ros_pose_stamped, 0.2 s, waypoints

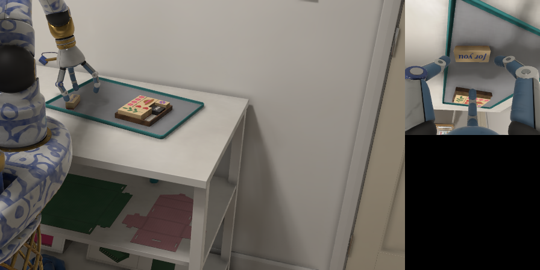R 552 63 839, 2 -23 -97, 92 -38 11, 92, tips 0 -54 147, 46 27 147, -47 27 147. Base. Camera -1056 -677 1562, 88 18 -44, 23 -97 7
pose: {position: {x: 0.5516, y: 0.0633, z: 0.8388}, orientation: {x: 0.828, y: 0.547, z: -0.055, w: 0.105}}
gripper: {position: 0.0916}
thumb: {thumb_x: 0.0000, thumb_y: -0.0541, thumb_z: 0.1468}
index: {index_x: 0.0464, index_y: 0.0266, index_z: 0.1468}
middle: {middle_x: -0.0465, middle_y: 0.0270, middle_z: 0.1467}
base: {forward: 0.0000, left: 0.0000, turn_left: 0.000}

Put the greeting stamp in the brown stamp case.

pose: {position: {x: 0.5510, y: 0.0641, z: 0.8245}, orientation: {x: 0.829, y: 0.547, z: -0.055, w: 0.104}}
gripper: {position: 0.0922}
thumb: {thumb_x: 0.0000, thumb_y: -0.0542, thumb_z: 0.1468}
index: {index_x: 0.0473, index_y: 0.0267, index_z: 0.1467}
middle: {middle_x: -0.0468, middle_y: 0.0272, middle_z: 0.1467}
base: {forward: 0.0001, left: 0.0000, turn_left: 0.000}
